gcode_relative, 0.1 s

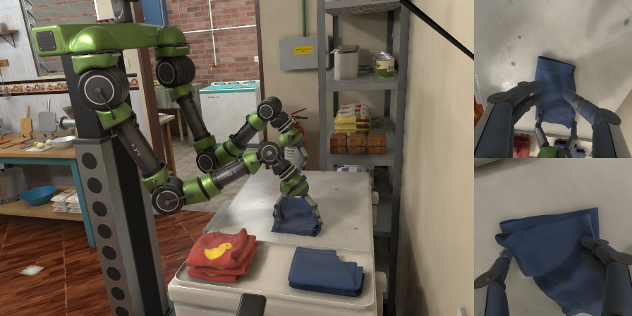R 591 -49 30, 4 3 -100, -99 11 -3, 108, tips 0 -73 146, 12 52 147, -12 52 146. L 545 130 132, 0 -9 -100, 99 10 0, 31, tips 0 24 145, 12 -23 147, -12 -23 147. Base. Camera 791 -1122 598, -32 90 -30, 95 31 -9

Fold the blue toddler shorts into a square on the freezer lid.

T1 G91 G1 X-0.3 Y0.2 Z6.2 A0.1 B0.3 C-2.3 S109.3
T2 G91 G1 X0.0 Y0.0 Z0.0 A0.0 B0.0 C0.0 S31.2
